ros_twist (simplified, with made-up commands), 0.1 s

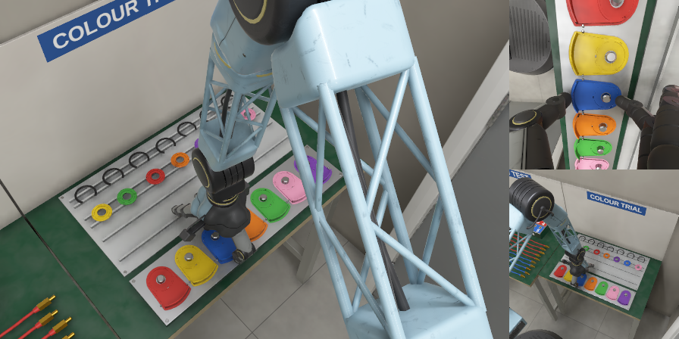R 581 -92 24, 0 0 -100, 99 13 0, 77, tips 0 -52 176, 30 118 163, 0 49 178, -30 113 166. Camera 186 172 951, 44 -38 -81, -58 -81 6

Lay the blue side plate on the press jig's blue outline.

twist: {linear: {x: 0.003, y: 0.000, z: 0.007}, angular: {x: 0.00, y: 0.00, z: 0.00}}
gripper: {position: 0.062}
thumb: {thumb_x: 0.000, thumb_y: -0.029, thumb_z: 0.001}
index: {index_x: 0.000, index_y: 0.000, index_z: 0.000}
middle: {middle_x: 0.000, middle_y: 0.051, middle_z: 0.005}
ring: {ring_x: 0.000, ring_y: 0.000, ring_z: 0.000}
